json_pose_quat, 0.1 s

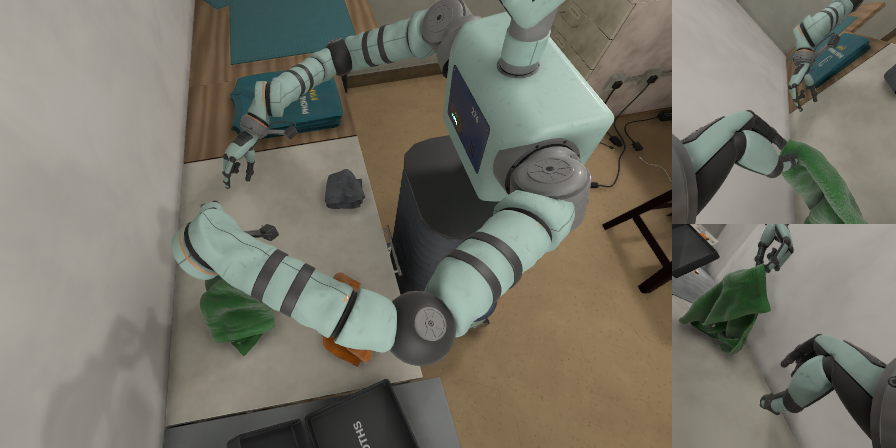R 601 -53 991, 29 37 -88, 69 57 46, 30, tips 12 10 105, 13 69 106, 5 36 62. L 602 145 1086, 5 -12 -99, -35 93 -13, 0, tips 13 -32 103, 14 -45 104, 6 -38 53. Base. Camera 426 501 1648, -4 -51 -86, -98 17 -5
{"right": {"position": [0.601, -0.053, 0.991], "rotation": [0.055, 0.402, 0.883, 0.234], "gripper": 0.030, "thumb": [0.012, 0.010, 0.105], "index": [0.013, 0.069, 0.106], "middle": [0.005, 0.036, 0.062]}, "left": {"position": [0.602, 0.145, 1.086], "rotation": [0.013, -0.180, 0.982, -0.064], "gripper": 0.000, "thumb": [0.013, -0.032, 0.103], "index": [0.014, -0.045, 0.104], "middle": [0.006, -0.038, 0.053]}, "base": [0.000, 0.000, 0.000]}

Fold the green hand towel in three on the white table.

{"right": {"position": [0.595, -0.084, 1.024], "rotation": [-0.004, 0.418, 0.879, 0.228], "gripper": 0.025, "thumb": [0.012, 0.013, 0.105], "index": [0.013, 0.067, 0.106]}, "left": {"position": [0.601, 0.126, 1.128], "rotation": [0.019, -0.180, 0.979, -0.097], "gripper": 0.001, "thumb": [0.014, -0.043, 0.099], "index": [0.016, -0.035, 0.100]}}
